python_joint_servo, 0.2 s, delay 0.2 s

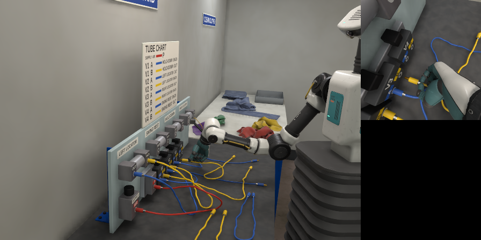R joints 21 14 83 -3 -86 122, 545 -382 897, 59 26 -76, -29 -82 -50, 0, tips 17 41 106, 18 57 108, 7 45 63, -10 43 56, -22 42 51. Torso joints 425. Base. Camera 694 1066 1510, -7 -96 -26, -100 6 3
arm.servo_j([0.370, 0.245, 1.457, -0.047, -1.504, 2.130])
arm.gripper.move(0.000)
arm.move_thumb(0.017, 0.041, 0.106)
arm.move_index(0.018, 0.057, 0.108)
arm.move_middle(0.007, 0.045, 0.063)
arm.move_ring(-0.010, 0.043, 0.056)
arm.move_little(-0.022, 0.042, 0.051)
torso.move(0.425)
base.move(0.000, 0.000, 0.000)

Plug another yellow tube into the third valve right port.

arm.servo_j([0.408, 0.252, 1.393, -0.042, -1.476, 2.123])
arm.move_thumb(0.022, 0.064, 0.088)
arm.move_index(0.024, 0.033, 0.089)
base.move(0.000, 0.000, -0.001)
